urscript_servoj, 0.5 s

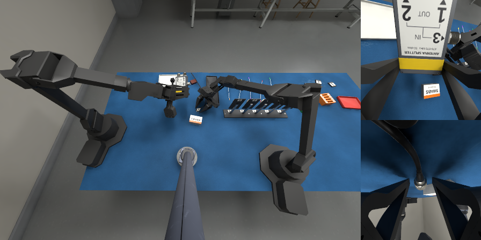R joints 45 41 81 49 71 -116, 297 -20 16, -55 47 -69, -65 -76 1, 38. L joints 71 1 115 -48 40 -74, 295 86 149, 61 -33 -72, -7 -93 36, 60. Camera -99 12 647, 43 9 -90, 20 -98 0
servoj([0.7940, 0.7176, 1.4055, 0.8614, 1.2470, -2.0196]) # right
rq_move(108) # right
servoj([1.2385, 0.0219, 2.0009, -0.8421, 0.6908, -1.2894]) # left
rq_move(25) # left

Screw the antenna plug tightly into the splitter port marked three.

servoj([0.7964, 0.7175, 1.4067, 0.8661, 1.2491, -2.0207]) # right
rq_move(43) # left
